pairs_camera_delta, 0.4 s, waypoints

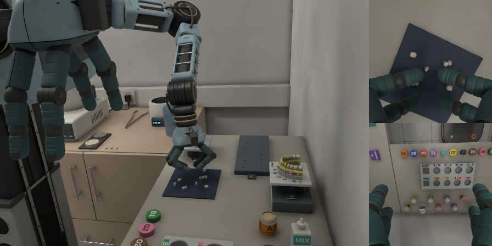R -118 -4 355, 8 93 36, 23 -37 90, 112, tips 19 -66 131, 19 66 131, -19 66 131, -19 -66 131. L 22 136 896, 12 98 16, -98 15 -16, 15, tips 19 15 109, 19 -16 109, -19 -16 109, -19 15 109. Base. Camera 489, -8 -93 -36

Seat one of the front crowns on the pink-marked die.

R: position x=+0 y=+0 z=+0 thumb thumb_x=+0 thumb_y=+0 thumb_z=+0 index index_x=+0 index_y=+0 index_z=+0 middle middle_x=+0 middle_y=+0 middle_z=+0 ring ring_x=+0 ring_y=+0 ring_z=+0 | L: position x=+6 y=+19 z=-21 rotation rx=+1.6 ry=+16.3 rz=+6.4 thumb thumb_x=+0 thumb_y=+0 thumb_z=+0 index index_x=+0 index_y=+0 index_z=+0 middle middle_x=+0 middle_y=+0 middle_z=+0 ring ring_x=+0 ring_y=+0 ring_z=+0 | base forward=+0 left=+0 turn_left=+0.0
